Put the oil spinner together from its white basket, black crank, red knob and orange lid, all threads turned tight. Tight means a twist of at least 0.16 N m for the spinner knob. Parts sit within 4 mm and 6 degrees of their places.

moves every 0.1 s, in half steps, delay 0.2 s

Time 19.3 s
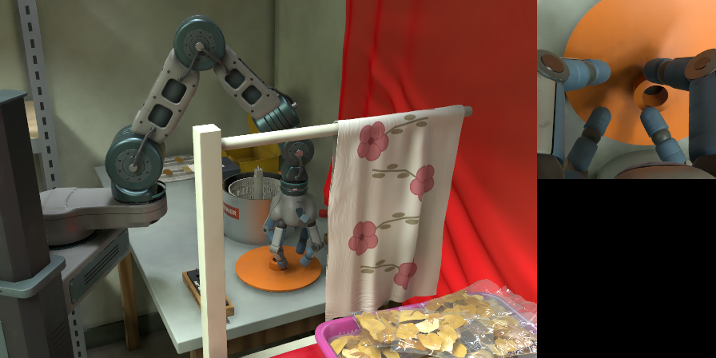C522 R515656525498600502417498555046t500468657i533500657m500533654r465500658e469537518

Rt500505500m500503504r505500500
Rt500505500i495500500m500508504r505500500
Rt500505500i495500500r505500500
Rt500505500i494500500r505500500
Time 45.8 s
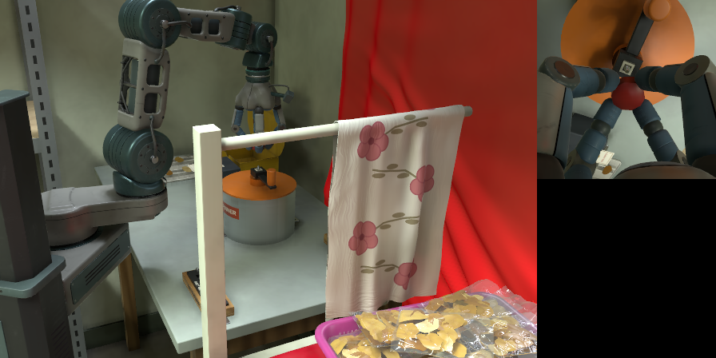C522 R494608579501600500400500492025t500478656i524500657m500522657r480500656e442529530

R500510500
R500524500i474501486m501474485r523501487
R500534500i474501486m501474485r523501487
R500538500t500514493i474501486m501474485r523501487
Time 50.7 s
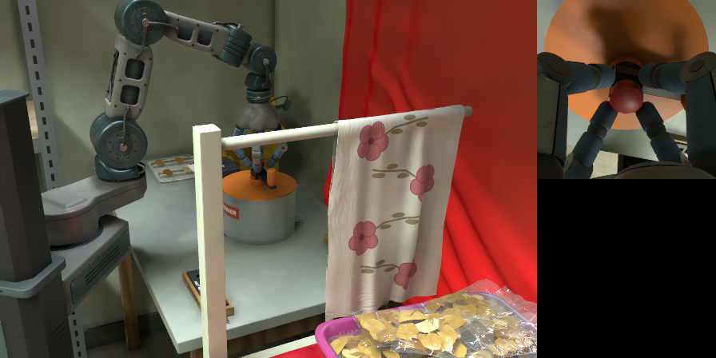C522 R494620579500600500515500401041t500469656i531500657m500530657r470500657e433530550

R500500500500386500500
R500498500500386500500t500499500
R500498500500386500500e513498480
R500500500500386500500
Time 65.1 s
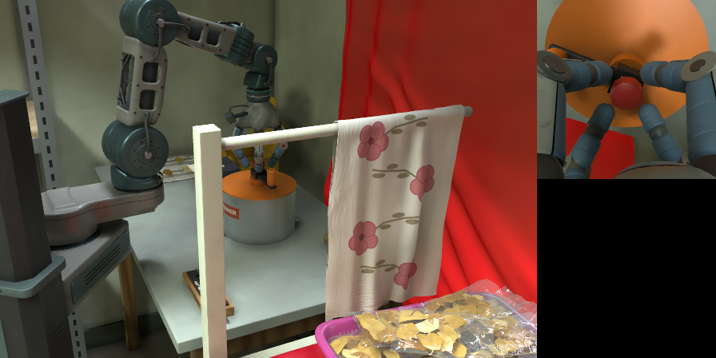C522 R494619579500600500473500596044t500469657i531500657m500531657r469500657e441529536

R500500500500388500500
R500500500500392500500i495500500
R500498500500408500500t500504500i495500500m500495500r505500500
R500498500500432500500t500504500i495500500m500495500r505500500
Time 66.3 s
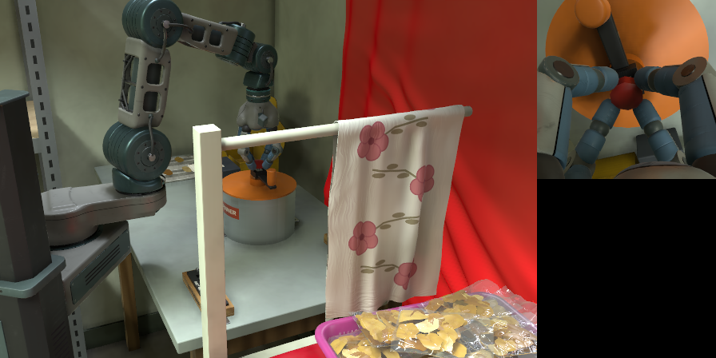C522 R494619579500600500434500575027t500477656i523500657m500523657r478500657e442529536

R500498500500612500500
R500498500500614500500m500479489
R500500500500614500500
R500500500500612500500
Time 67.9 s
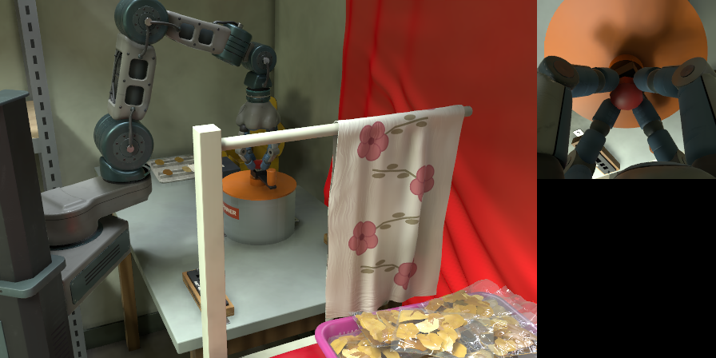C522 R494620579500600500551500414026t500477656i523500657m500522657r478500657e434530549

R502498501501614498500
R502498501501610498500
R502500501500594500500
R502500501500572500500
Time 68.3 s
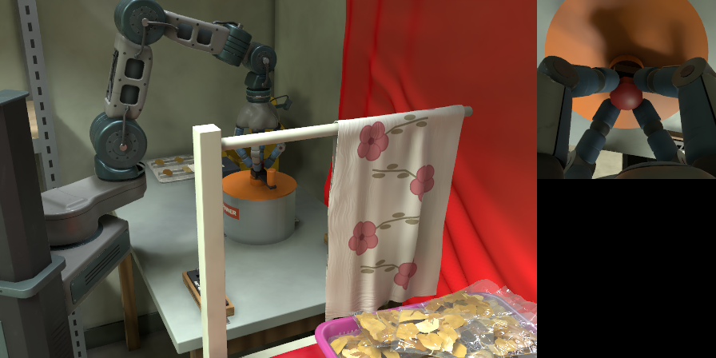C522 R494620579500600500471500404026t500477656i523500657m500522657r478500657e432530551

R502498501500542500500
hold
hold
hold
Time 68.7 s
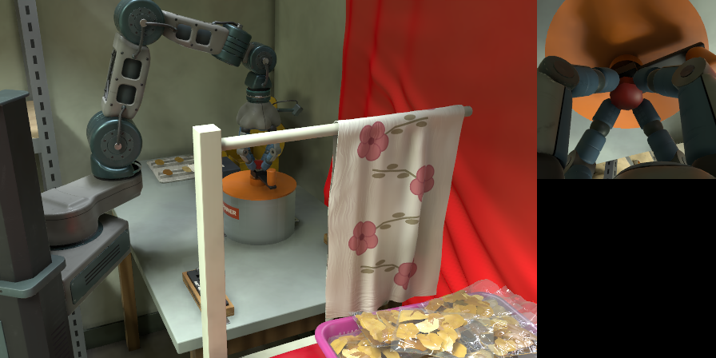C522 R494620579499600500433500426026t500477656i523500657m500522657r478500657e432530552

R502498501498494499500t500506498i488500495m500489495r512500495
R502498501500488500500t500500499i499500500m500501500r499500500
R502500501501474498500t500498500i502500500m500502500r498500500
R500500500501456498500t500496500i504500500m500504500r496500500
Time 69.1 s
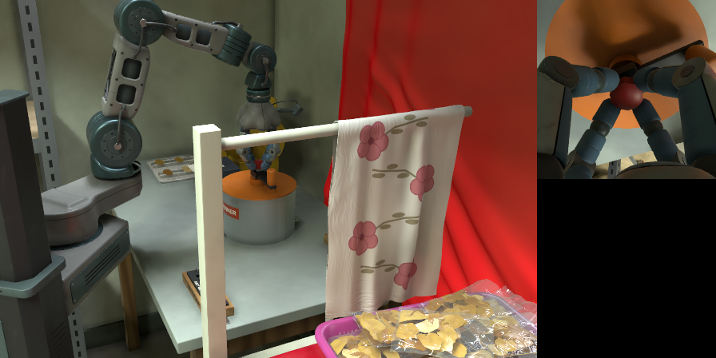C522 R494620579500600500434499425027t500477656i523500657m500523657r478500657e432530552

R500500500500426500500t500494501i507500500m500506500r493500500
R500500500499400502500t500494501i507500500m500507500r493500500
R501500498500386500500i505500500m500505500r495500500
R500500500500384500500i502500500m500502500
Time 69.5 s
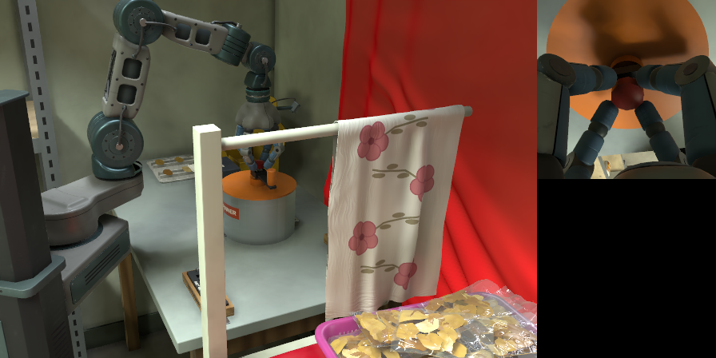C522 R494619579500600500470500404037t500472656i528500658m500528657r472500658e432530551

R500500500500384500500
R500500500500384500500e510498480
R498500499500384500500
R498500499500384500500
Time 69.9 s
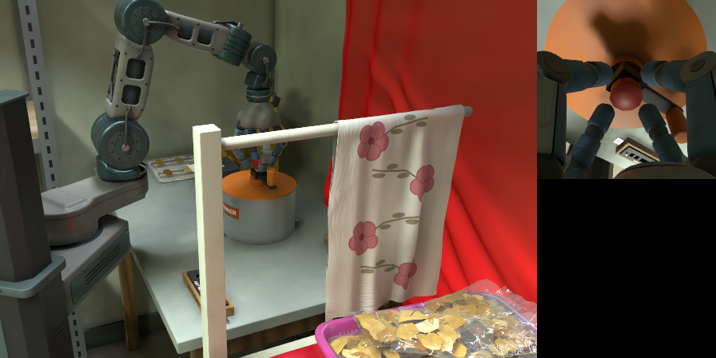C522 R494620579500600500552500415043t500469657i531500658m500531657r469500658e434530548

R500500500500384500500
R500500500500386500500
R500500500499386502500
R500500500499384502500
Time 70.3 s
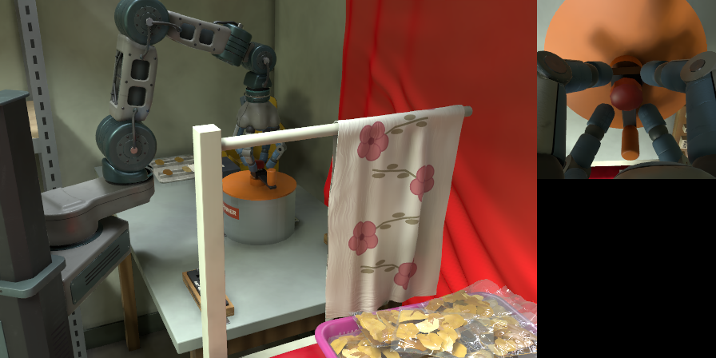C522 R494620579500600500599500483043t500469657i531500658m500531657r469500658e435529544

R500500500500384500500
R500500500500384500500
R500500500500384500500
R500500500500386500500
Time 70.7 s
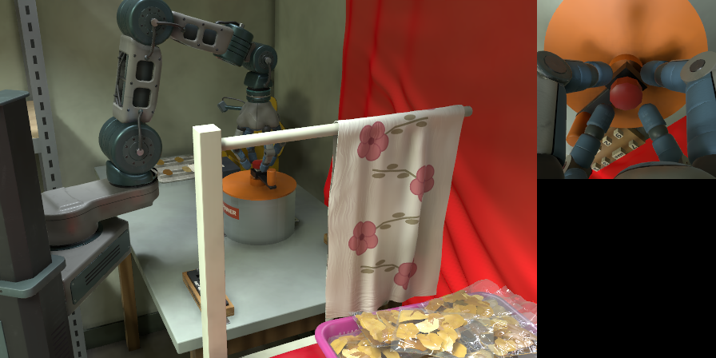C522 R494620579500600500578500563043t500469657i531500658m500531657r469500658e438529541

R500500500500386500500
R500500500500384500500
R500500500500384500500
R500500500500384500500
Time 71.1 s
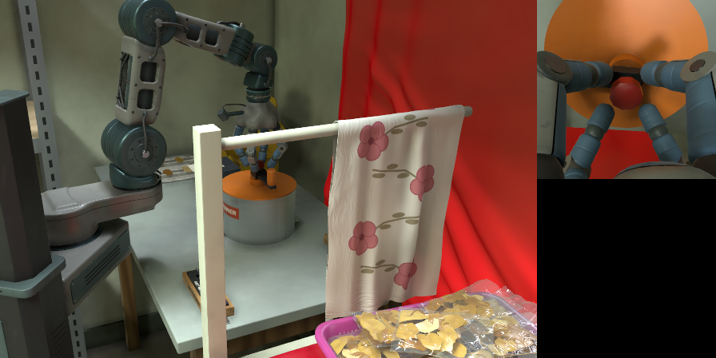C522 R494620579500600500504500600043t500469657i531500658m500531657r469500658e440529538

R500500500500384500500
R500500500500384500500t500504501i495500500m500495500r505500500
R500498500500386500500
R500498500500388500500t500504500i495500500m500495500r505500500
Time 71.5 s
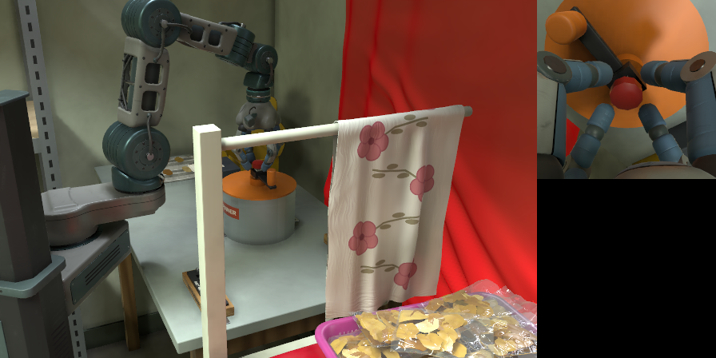C522 R494620579500600500427500568043t500469657i531500658m500531657r469500658e443529535

R500500500500404500500t500506500i494500500m500495500r505500500
R500500500501430498500t500506500i495500500m500495500r505500500
R500500500501480498500t500505500i495500500m500495500r505500500
R500500500500528500500t500500499i499500500m500500499r506500500
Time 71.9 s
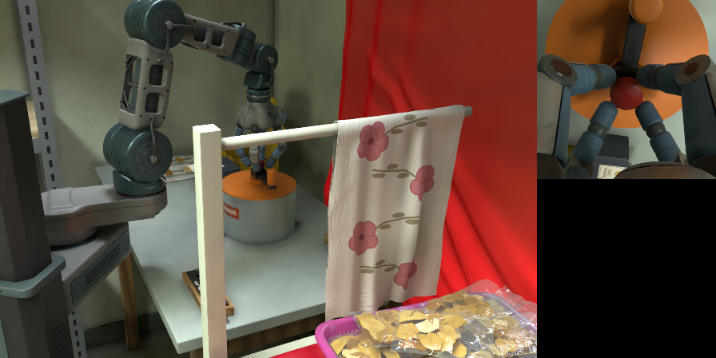C522 R494620579500600500400500501031t500475658i525500658m500525657r475500658e445530533

R500500500500570500500t500506497i491500496m500491496r508500496
R500500500500598500500t500512494i482500491m500483491r516500491
R500500500500612500500t500516493i475500487m500476488r523500487
R500500500500614500500t500515493r522500488
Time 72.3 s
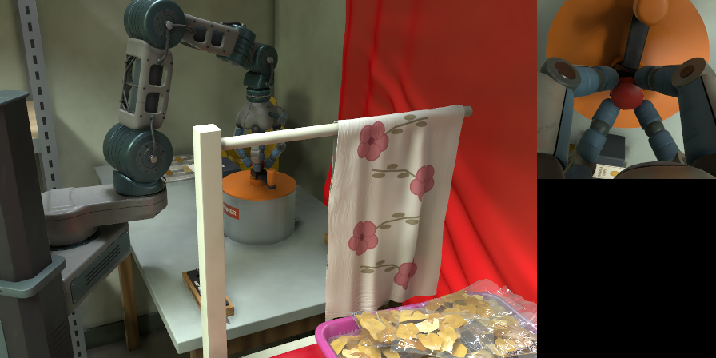C522 R494620579500600500404500528028t500477657i524500658m500524657r477500658e443529534

R500498500500614500500i477500488m500478489e494498508
R499498502500614500500
R499498502500612500500
R499498502500612500500
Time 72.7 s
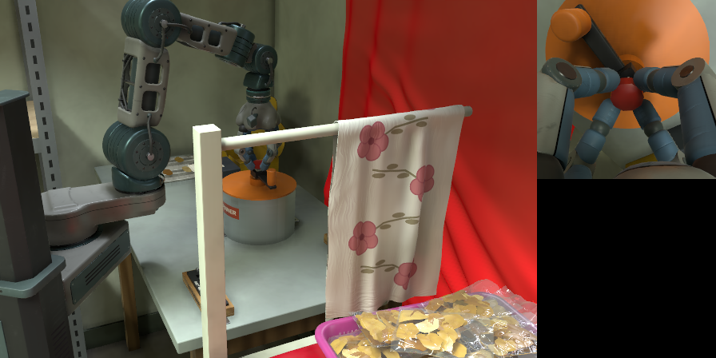C522 R494620579500600500456500590026t500478657i523500657m500523657r478500657e442529536

R500498500500614500500
R500498500500614500500
R500498500500612500500
R502498501500612500500
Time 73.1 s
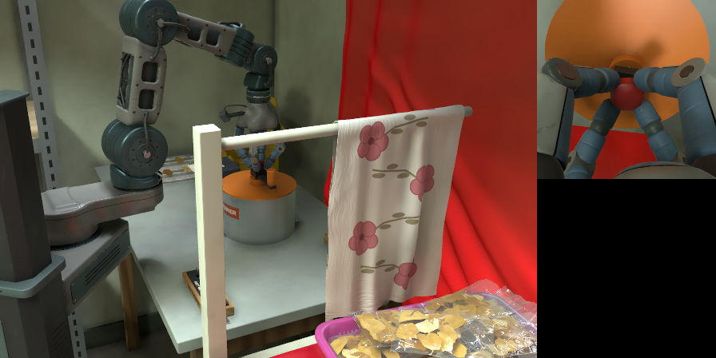C522 R494620579500600500537500593026t500478657i523500657m500523657r478500657e439529540

R502498501500614500500
R502498501501614498500
R502498501501614498500
R502498501501614498500
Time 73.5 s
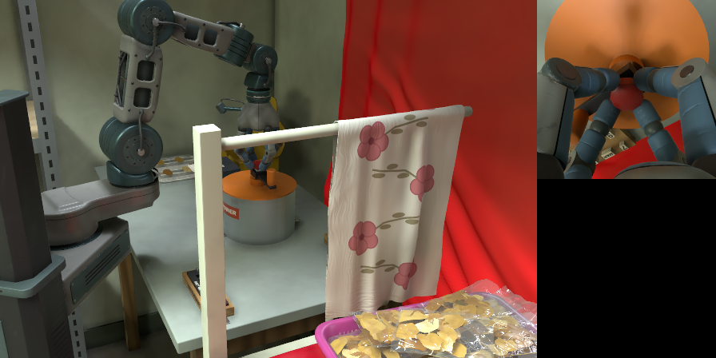C522 R494620579500600500594501535026t500478657i523500657m500523657r478500657e437529543

R502498501500612500500
R502498501500612500500
R502498501500614500500
R502498501500614500500
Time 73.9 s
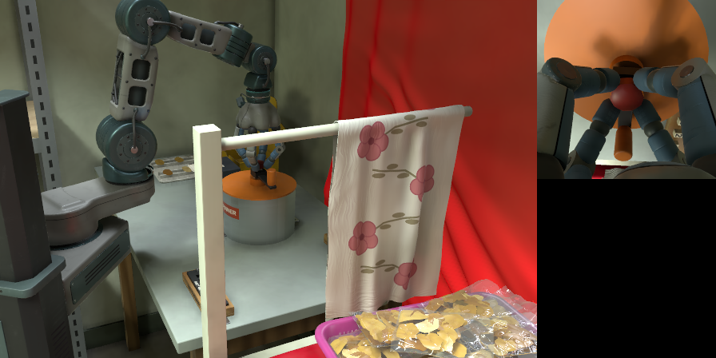C522 R494620579500600500589500455026t500478657i522500657m500523657r478500657e435529547

R502498501500612500500
R500498500500612497500
R500498500500614497500
R501498498500612500500
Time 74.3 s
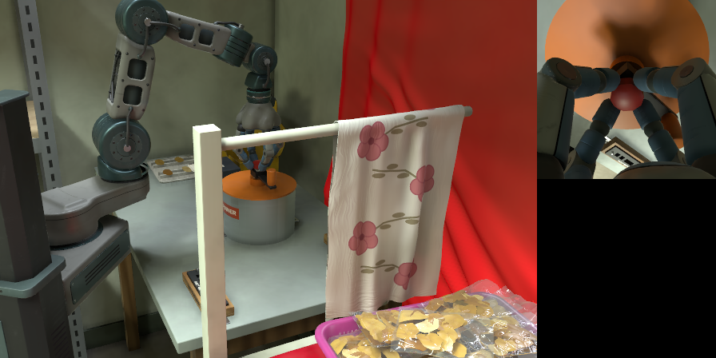C522 R494620579499600500527500404026t500478657i523500657m500523657r478500657e433530550

R501498498500596500500
R500498500500576500500
R498498499500546500500
hold
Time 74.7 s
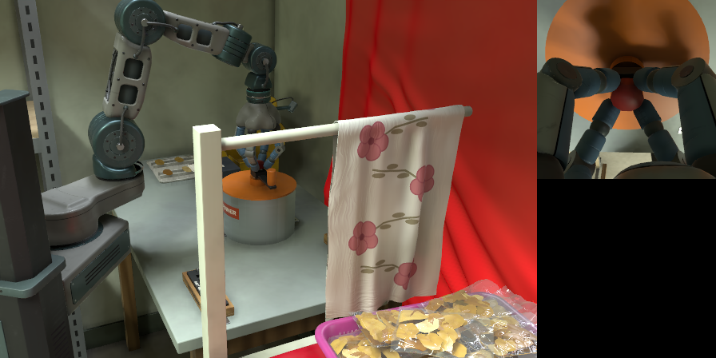C522 R494620579500600500457500410026t500479657i522500657m500523657r477500657e432530552

hold
hold
Rt500507497i488500495m500488495r512500495
Rt500499500i499500500m500499500r499500500
Rt500498500i502500500m500502500r498500500
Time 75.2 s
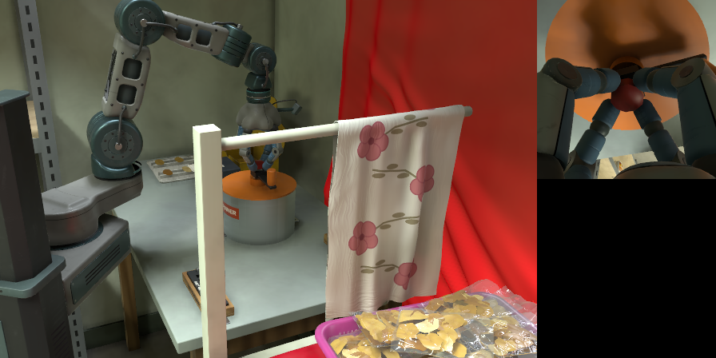C522 R494620579500600500446500416026t500478657i523500658m500524657r477500657e432530552

Rt500496500i504500500m500504500r496500500
Rt500490499i511500499m500511499r490500499
Rt500487500i512500499m500511500r489500500
Rt500491501i509500500m500508500r491500500
Rt500496501i504500500r496500500
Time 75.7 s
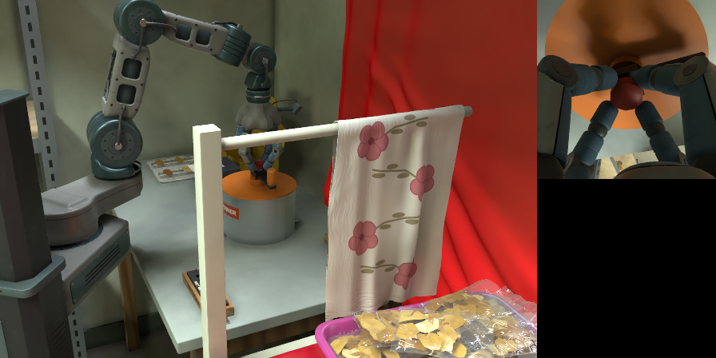C522 R494620579500600500445500417040t500471657i529500658m500530657r471500657e432530552

hold
hold
R500492500
R500476500
R500450500t500488500i512500500m500512500r488500500
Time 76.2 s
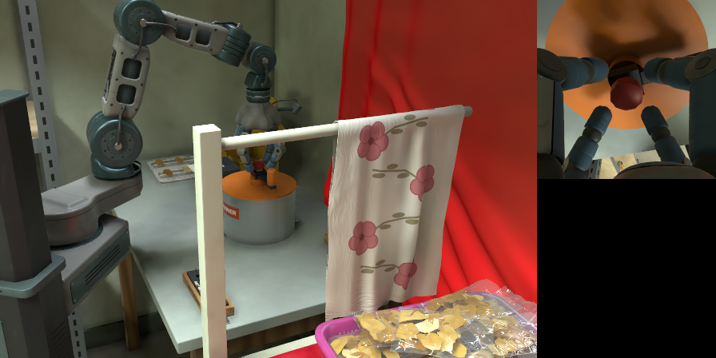C522 R494620579500600500445500417052t500464658i535500657m500536658r465500657e431530552

R500422500t500481500i519500500m500519500r481500500
R500404500
R500400500r489500500
R500414500
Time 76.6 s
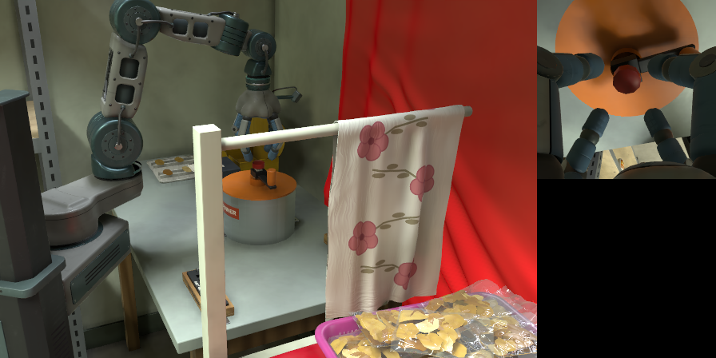C522 R494607579500600500445500417077t500451658i547500658m500547658r453500658e428529550

R500438500i502500500
R500464500
R500486500
hold
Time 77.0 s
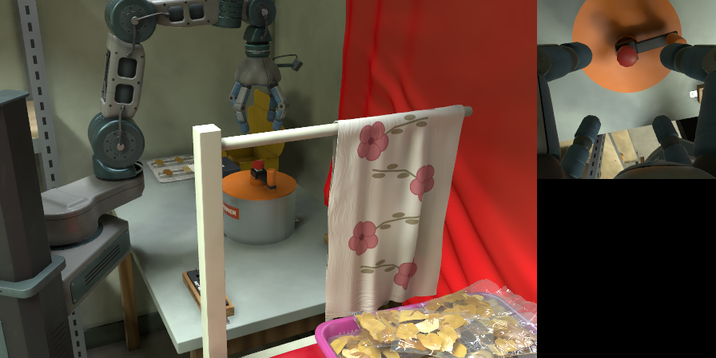C522 R494591579500600500445500417090t500445658i554500657m500554658r446500657e428529549

R500500500
hold
hold
hold
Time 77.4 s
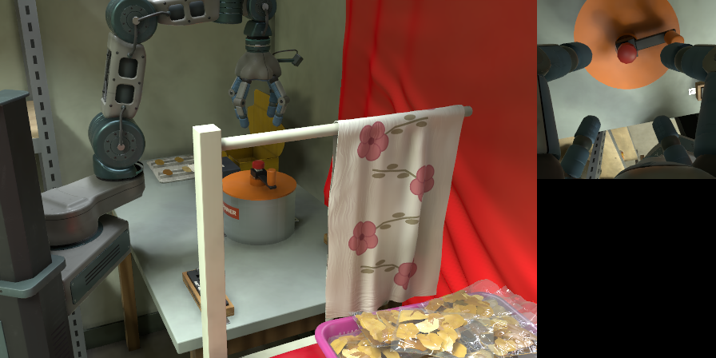C522 R494590579500600500445500417090t500445658i554500657m500554658r446500657e428529549

hold
hold
hold
hold
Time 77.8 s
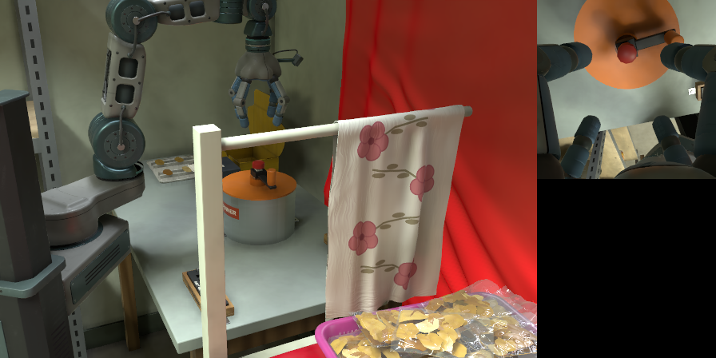C522 R494590579500600500445500417090t500445658i554500657m500554658r446500657e428529549

hold
hold
hold
hold
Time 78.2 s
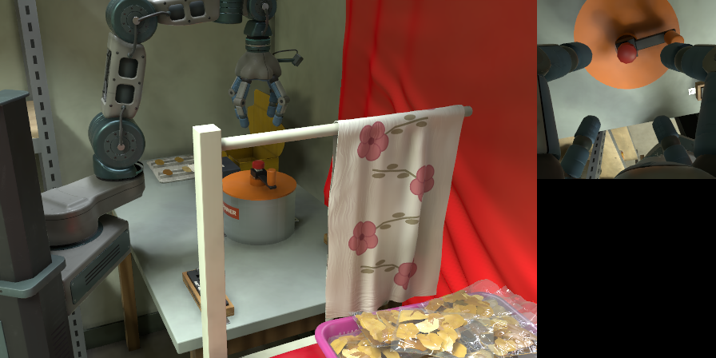C522 R494590579500600500445500417090t500445658i554500657m500554658r446500657e428529549

done
